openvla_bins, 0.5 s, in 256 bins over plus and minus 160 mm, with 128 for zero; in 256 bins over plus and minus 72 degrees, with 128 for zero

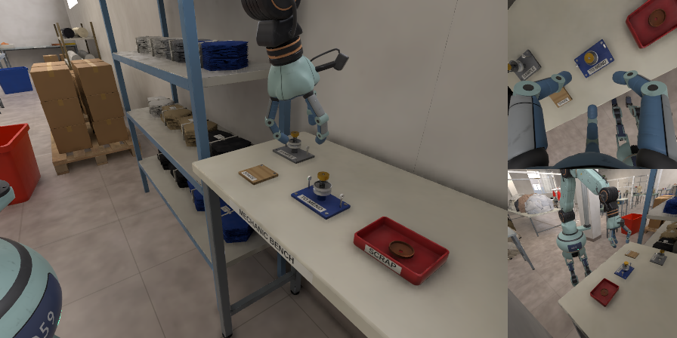R 104 -77 579, 31 77 56, -46 64 -62, 70, tips 0 -43 146, 37 21 146, -37 22 147. Base. Camera 390, -3 -89 -46

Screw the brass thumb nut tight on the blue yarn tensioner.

done
